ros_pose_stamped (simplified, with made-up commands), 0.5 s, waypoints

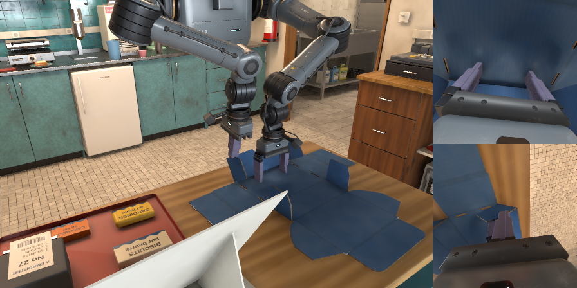R 355 -129 103, -16 1 -99, -99 -1 16, 0. L 396 -10 15, 0 0 -100, 1 -100 0, 94. Base. Camera 1086 -636 537, -78 47 -41, 53 85 -2
right_pose: {position: {x: 0.3549, y: -0.1295, z: 0.1034}, orientation: {x: 0.707, y: -0.702, z: -0.059, w: 0.055}}
right_gripper: {position: 0.0000}
left_pose: {position: {x: 0.3956, y: -0.0100, z: 0.0148}, orientation: {x: -1.000, y: -0.006, z: -0.002, w: 0.000}}
left_gripper: {position: 0.0939}
base: {forward: 0.0000, left: 0.0000, turn_left: 0.000}

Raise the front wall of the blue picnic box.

right_pose: {position: {x: 0.3785, y: -0.1309, z: 0.1087}, orientation: {x: 0.707, y: -0.706, z: -0.028, w: 0.027}}
left_pose: {position: {x: 0.3915, y: -0.0084, z: 0.0071}, orientation: {x: -1.000, y: -0.003, z: 0.000, w: 0.000}}
left_gripper: {position: 0.0940}
